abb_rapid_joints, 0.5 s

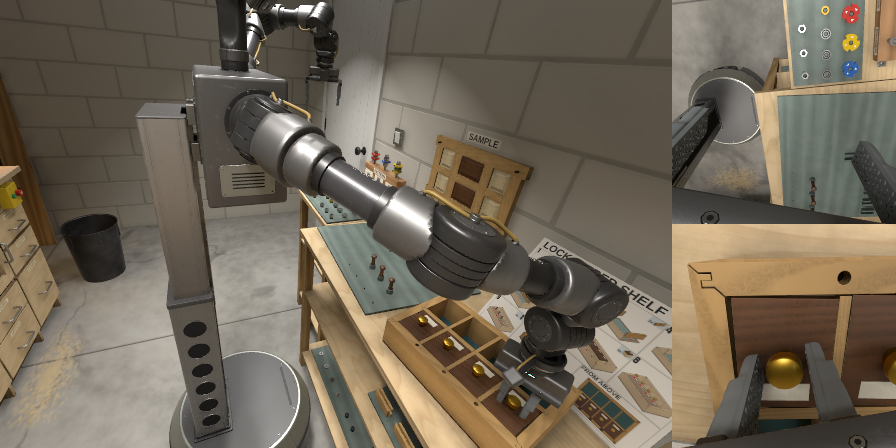R joints 63 62 -78 53 -74 -3 57, 470 -644 955, 0 0 -100, -37 93 0, 33. L joints 156 46 -137 111 -84 41 -151, 423 402 1372, 0 0 -100, 94 -33 0, 110. Torso joints 907. Base. Camera -40 -836 1519, 37 80 -47, 92 -38 8
T_ROB_R: MoveAbsJ [63.5,62.1,-77.5,53.3,-73.8,-3.0,57.4], vmax, fine, tool0;
T_ROB_R: g_MoveTo 32.9;
T_ROB_L: MoveAbsJ [156.0,45.8,-136.7,110.8,-83.9,40.7,-150.6], vmax, fine, tool0;
T_ROB_L: g_MoveTo 110.0;
Set_torso [906.8];
Set_base [0.0,0.0,0.0];

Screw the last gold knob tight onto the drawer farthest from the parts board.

T_ROB_R: MoveAbsJ [69.5,62.6,-90.0,55.6,-69.7,2.4,0.0], vmax, fine, tool0;
T_ROB_L: MoveAbsJ [156.1,45.7,-136.7,110.7,-83.9,40.8,-150.7], vmax, fine, tool0;
Set_torso [906.0];
